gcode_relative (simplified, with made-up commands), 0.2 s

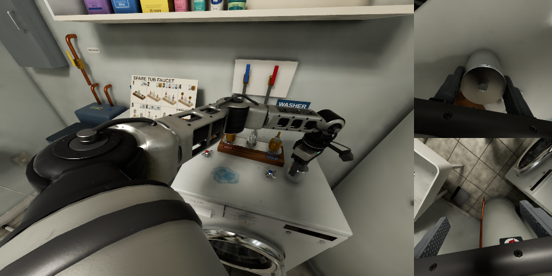R 359 -310 420, 0 0 -100, 0 100 0, 110. L 576 151 55, 0 0 -100, -100 8 0, 57. Base. Head 55 38. Camera 90 70 475, 46 64 -61, 82 -58 0

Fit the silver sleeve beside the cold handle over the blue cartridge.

T2 G91 G1 X0.0 Y0.0 Z0.0 A0.0 B0.0 C0.0 S47.4
